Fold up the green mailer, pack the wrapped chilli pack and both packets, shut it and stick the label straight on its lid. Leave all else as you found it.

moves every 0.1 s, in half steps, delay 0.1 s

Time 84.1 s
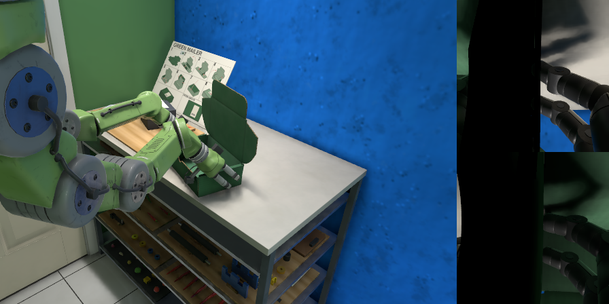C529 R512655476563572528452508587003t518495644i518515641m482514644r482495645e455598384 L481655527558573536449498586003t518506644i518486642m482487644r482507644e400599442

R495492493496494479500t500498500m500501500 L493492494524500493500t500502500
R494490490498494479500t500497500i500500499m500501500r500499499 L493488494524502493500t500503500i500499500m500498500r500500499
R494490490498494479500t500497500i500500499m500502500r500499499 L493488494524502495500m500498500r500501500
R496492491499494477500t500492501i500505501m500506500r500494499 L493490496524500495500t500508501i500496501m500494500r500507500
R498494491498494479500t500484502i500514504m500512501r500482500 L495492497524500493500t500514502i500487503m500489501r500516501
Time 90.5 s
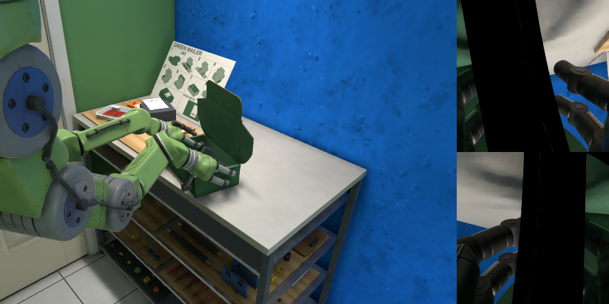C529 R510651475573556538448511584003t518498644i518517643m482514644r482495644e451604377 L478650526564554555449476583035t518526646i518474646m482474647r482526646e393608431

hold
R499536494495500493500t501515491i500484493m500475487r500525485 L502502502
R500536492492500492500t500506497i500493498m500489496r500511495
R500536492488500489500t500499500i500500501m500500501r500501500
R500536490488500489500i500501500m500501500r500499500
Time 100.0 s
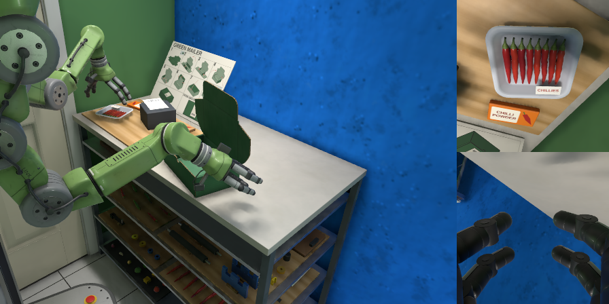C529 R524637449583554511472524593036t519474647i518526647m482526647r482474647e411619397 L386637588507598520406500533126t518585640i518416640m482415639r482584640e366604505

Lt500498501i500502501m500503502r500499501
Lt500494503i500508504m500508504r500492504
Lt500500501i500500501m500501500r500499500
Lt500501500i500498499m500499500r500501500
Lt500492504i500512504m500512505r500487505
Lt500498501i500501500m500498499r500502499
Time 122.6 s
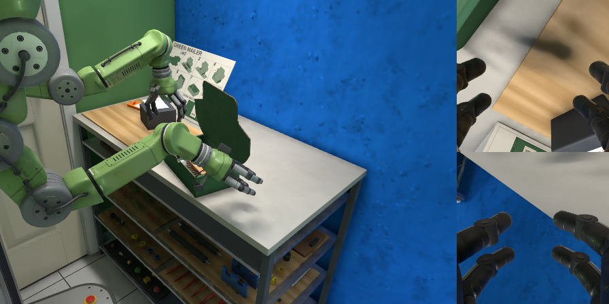C529 R525637449583554511472524593036t519474647i518526647m482526647r482474647e411618397 L452631540510599504403509520090t518556647i518451647m482452647r482548647e385593498

L440494608498454500500t500501500i500505500m500505500r500495500e499490543
Re502506500 L442494606498454502500t500492500i500518499m500518499r500483499e502486548
L442496606495454503500t500497500i500501500m500501500r500501500e503482554
L442498606495454503500t500492500i500505500m500505500r500496500e503480560
L441500608497454505500t500500499i500492500m500491500r500509500e504478566
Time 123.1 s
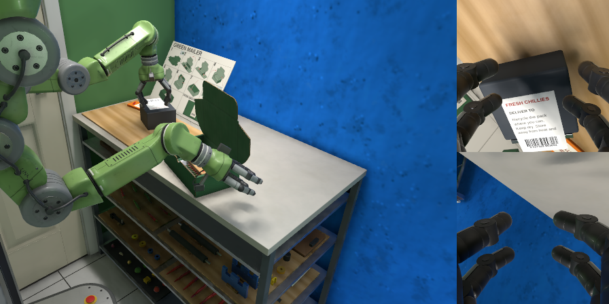C529 R524638449583554511472524593036t519474647i518526647m482526647r482474647e411619397 L436630569509600503403509477067t518546647i518462646m482463646r482538646e384590510

L440504608497454505500i500494500r500505500e505478569
Re502500500 L441506610499456506500e504478575
Re502496500 L443510608499456506500t500501500e503476579
Re500494500 L444516606499456506500e501474580
R498500498 L447522603501456506500
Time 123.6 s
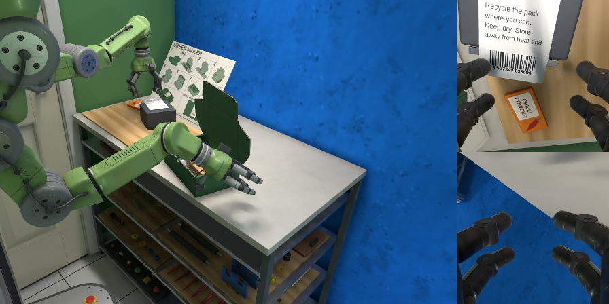C529 R524637449583554511472524593036t519474647i518526647m482526647r482474647e411618397 L421632599503600500421502439075t518546646i518454647m482454646r482545647e385583530

L458528587501460504500
L471528567503466503500
L486518536504480501500
hold
hold
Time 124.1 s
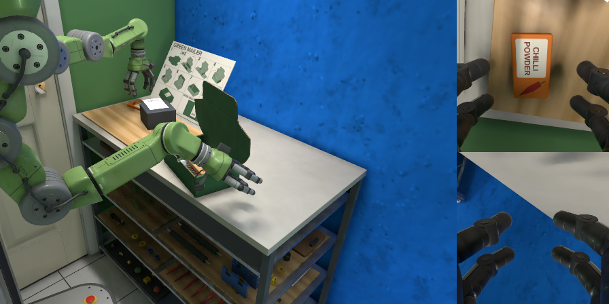C529 R524637449583554511472524593036t519474647i518526647m482526647r482474647e411618397 L411639619500600499444499417076t518546646i518454647m482454646r482545647e385576547

hold
hold
hold
hold
L502498498
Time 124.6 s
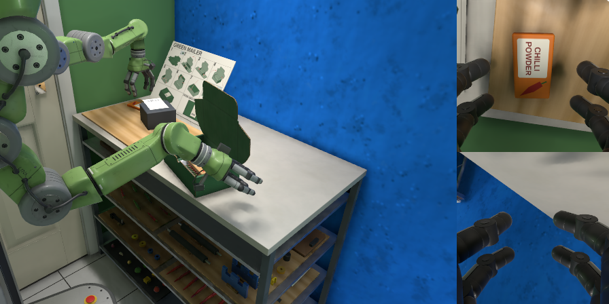C529 R524637449583554511472524593036t519474647i518526647m482526647r482474647e411618397 L411639619500600500444500417076t518546646i518454647m482454646r482545647e385576547

hold
hold
L498498498500498500500
L498498498
L492514500
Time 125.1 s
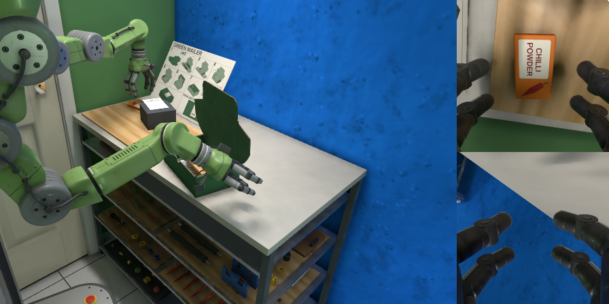C529 R524637449583554511472524593036t519474647i518526647m482526647r482474647e411618397 L411639620500600500444500417076t518546646i518454647m482454646r482545647e385576547

L483546504
L480564506
L489562504
L496548499
L499538496
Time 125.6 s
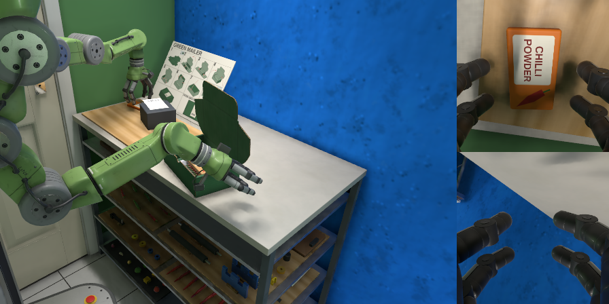C529 R524637449583554511472524593036t519474647i518526647m482526647r482474647e411618397 L408650621500600499445499417076t518546646i518454647m482454646r482545647e384579549

L500522498
hold
hold
hold
hold
L499498496
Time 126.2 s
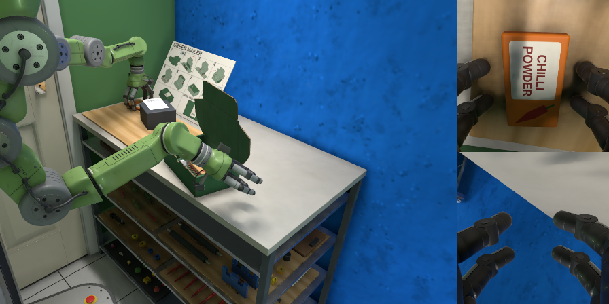C529 R524637449583554511472524593036t519474647i518526647m482526647r482474647e411618397 L408656621500600500445500417076t518546646i518454647m482454646r482545647e384581549

Lt500494500i500506500m500506500r500495500
Lt500488500i500511500m500511500r500489500
Lt500488500i500512500m500512500r500488500
Lt500488500i500512500m500512500r500488500
Lt500499500i500502500m500502500r500498500
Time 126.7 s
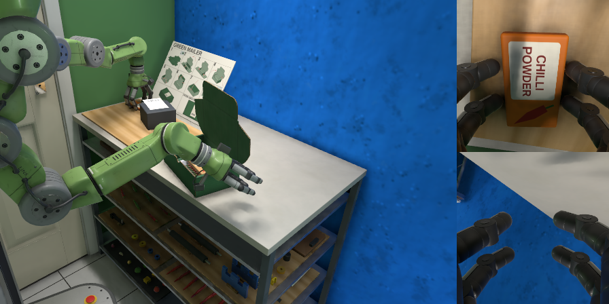C529 R524637449583554511472524593036t519474647i518526647m482526647r482474647e411618397 L408656621500600500445500417054t518535646i518464647m482464647r482535647e384581549

Lt500496499i500507499m500506499r500494499
Lt500492498i500513497m500513497r500487497
Lt500488497i500517496m500517496r500483496
hold
Lt500489498
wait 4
L498496498
hold
L499496496
L499496496
hold
L498494498
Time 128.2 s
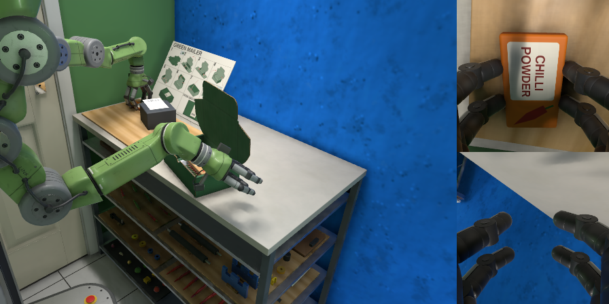C529 R524637449583554511472524593036t519474647i518526647m482526647r482474647e411618397 L408656621500600500445499417050t518533646i518467646m482467646r482533646e384581548

L498484498
L498470498
L498454498
L501444496
L512430492500500498500
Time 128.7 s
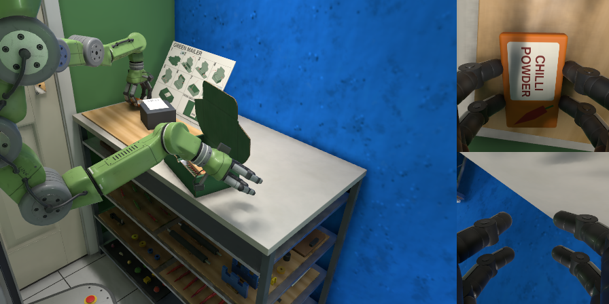C529 R524637449583554511472524593036t519474647i518526647m482526647r482474647e411618397 L408651621500600500445500417050t518533646i518467646m482467646r482533646e383580548

L524422485500502498500
L538422455503508495500e508500465
Re503510503 L550432423504512491500e504508470
L557454398505514489500e501528420
L560472386505516489500
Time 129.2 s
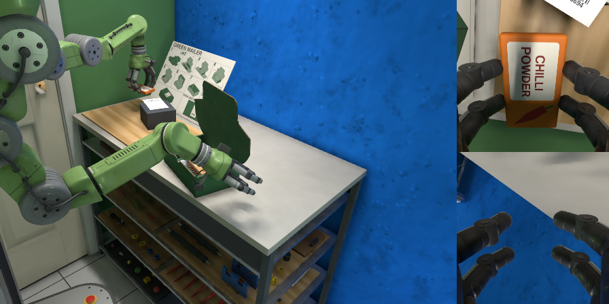C529 R524637449583554511472524593036t519474647i518526647m482526647r482474647e411618397 L416632613504600502441504419050t518533646i518467646m482467646r482533646e385578540

L563486383504516491500
L563498383502514492500
L563502381501514494500
L563504383501514496500
Re502498500 L563506383501512496500e498522436
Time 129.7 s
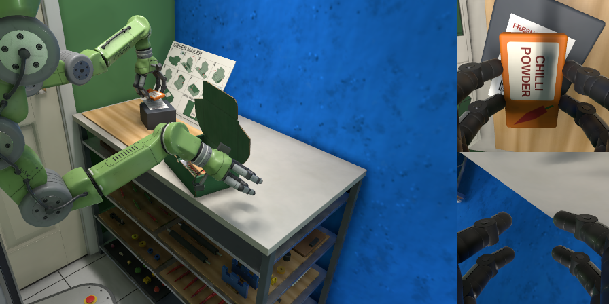C529 R524637449583554511472524593036t519474647i518526647m482526647r482474647e411618397 L433628583513599507432514429050t518533646i518467646m482467646r482533646e384587516

L563508381500512498500e499520440
L562506378500512500500e499512447
Re502506502 L562506378498510502500e502502453
L560504378497510503500e507498461
L558504378497508505500e514496466
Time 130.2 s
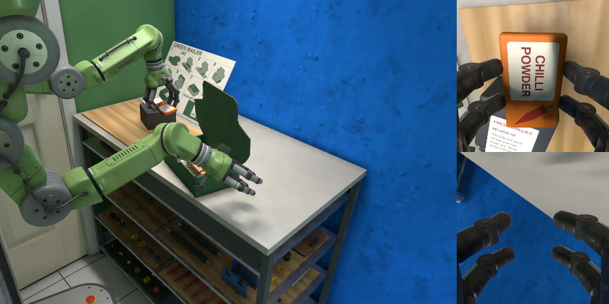C529 R524637449583554511472524593036t519474647i518526647m482526647r482474647e411618397 L449630552514599508425516436050t518533646i518467646m482467646r482533646e383590500

L557500379496508507500e524492473
L555500379494508509500e534492477
L557496379494508511500e547488482
L561496382493508513500
L573500393494508511500
